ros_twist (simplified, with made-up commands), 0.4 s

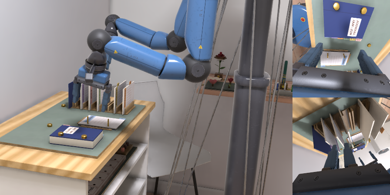R 490 -182 1028, 1 63 -77, -96 23 17, 18. L 418 245 992, 17 -16 -97, 98 -8 19, 94. Base. Camera 11 1573 1412, 16 -95 -27, -98 -17 4

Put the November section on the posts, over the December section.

right_twist: {linear: {x: 0.081, y: -0.018, z: -0.053}, angular: {x: -0.36, y: -0.29, z: 0.35}}
right_gripper: {position: 0.018}
left_twist: {linear: {x: 0.000, y: 0.000, z: 0.000}, angular: {x: 0.00, y: 0.00, z: 0.00}}
left_gripper: {position: 0.094}
cmd_vel: {linear: {x: 0.000, y: 0.000}, angular: {z: 0.000}}
